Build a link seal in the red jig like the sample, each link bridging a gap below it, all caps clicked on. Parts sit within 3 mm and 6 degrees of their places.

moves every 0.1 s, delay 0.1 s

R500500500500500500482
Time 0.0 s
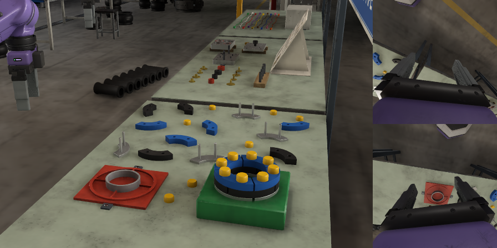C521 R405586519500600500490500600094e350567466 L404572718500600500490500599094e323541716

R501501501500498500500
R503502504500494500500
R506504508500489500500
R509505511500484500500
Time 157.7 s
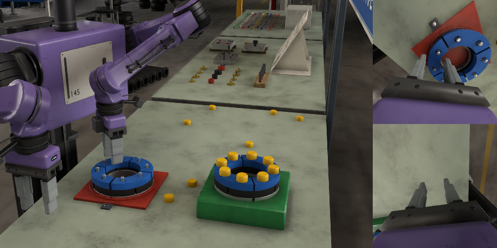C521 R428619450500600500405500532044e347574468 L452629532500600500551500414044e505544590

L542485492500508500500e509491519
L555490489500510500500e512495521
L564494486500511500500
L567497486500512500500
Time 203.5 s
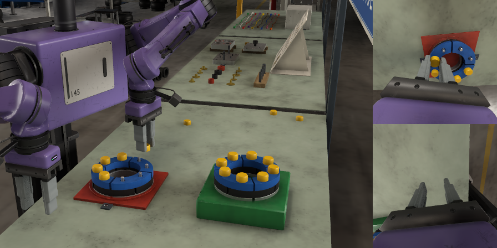C521 R428619450500600500405500532044e347574468 L471621523501600501450502413025e506541595

L471507440
L475509449
L483511465
L492510480
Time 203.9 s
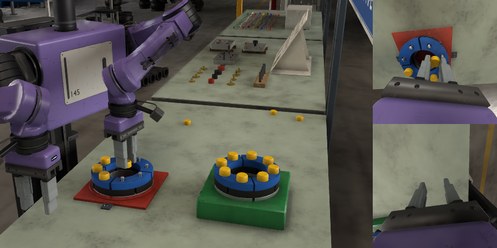C521 R428619450500600500405500532044e347574468 L463623507500600501450501413025e498546582

L498508492
hold
hold
hold
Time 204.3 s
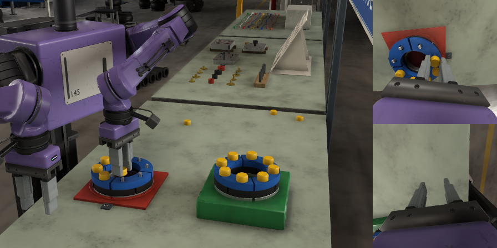C521 R428619451500600500405500532044e347574468 L462626504500600500450500413025e495548578

hold
hold
hold
L502502500
L502504499
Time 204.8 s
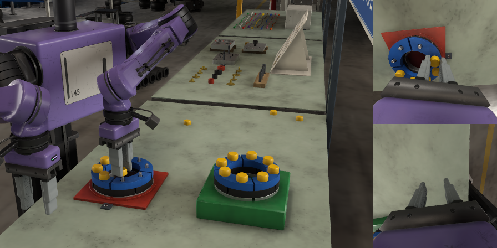C521 R428619450500600500405500532044e347574468 L462626504500600500450500413025e495549578

L502507499
L501508499
L500509500
L500509500
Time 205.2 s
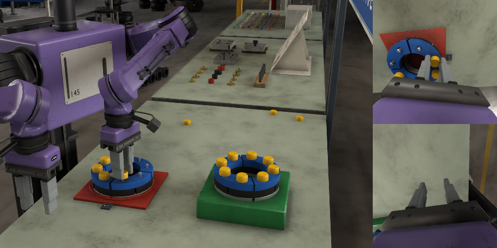C521 R428619450500600500405500532044e347574468 L462628504500600500450500413025e495550578

L500510500
L501513500
L501513499
L501511500
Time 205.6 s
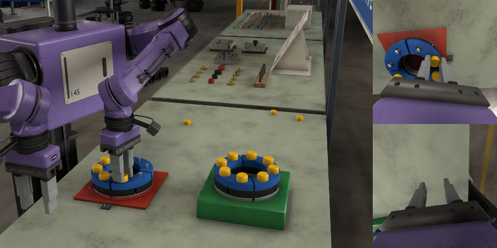C521 R428619451500600500405500532044e347574468 L462630504500600500450500413025e495551577

L501512500
L501512500501500500500
hold
L501511499
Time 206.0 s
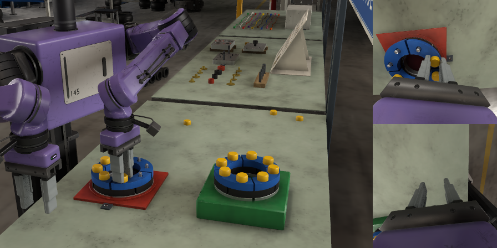C521 R428619451500600500405500532044e347574468 L462630504500600499450500413025e495551577

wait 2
L501507499
L501503499
L501501499
L501500499501499500510
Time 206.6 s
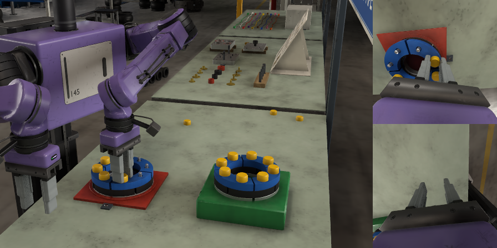C521 R428619451500600500405500532044e347574468 L462630504500600500450500413025e495551577

hold
hold
hold
hold
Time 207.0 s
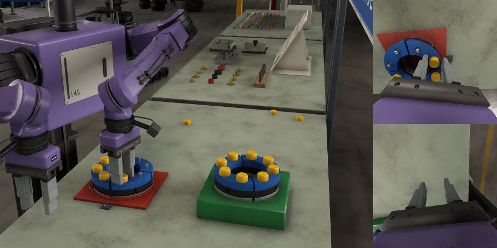C521 R428619450500600500405500532044e347574468 L462630503500600501451501413035e494551577

hold
hold
L500490500499500500500
L501481502
L507477509e507483513
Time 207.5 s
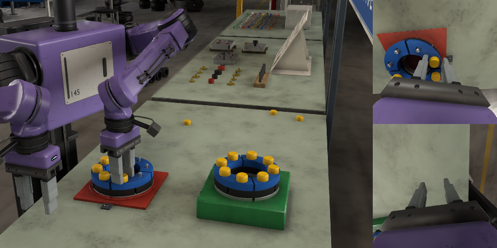C521 R428619450500600500405500532044e347574468 L462630503500600501451501413035e494551577

L514480519499501501511e514482519
L525486533
L534491544
L541494552501500500500
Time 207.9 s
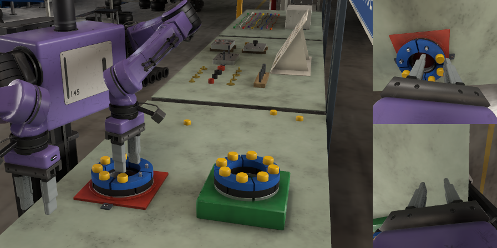C521 R428619450500600500405500532044e347574468 L467623510500600499450499413046e502544587

L543496556
L543498557
L543499557
L544500557
